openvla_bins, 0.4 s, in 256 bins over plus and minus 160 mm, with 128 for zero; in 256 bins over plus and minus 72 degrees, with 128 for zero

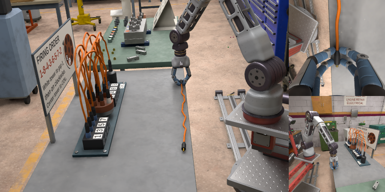R 195 -76 1873, 8 89 44, -100 7 5, 8, tips 19 -10 147, 18 13 146, -18 15 147, -18 -15 147. Base. Camera 773, -8 -90 -43

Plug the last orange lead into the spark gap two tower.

128 128 128 128 128 128 0 128 140 120 128 110 118 128 108 118 128 150 118 128 128 128
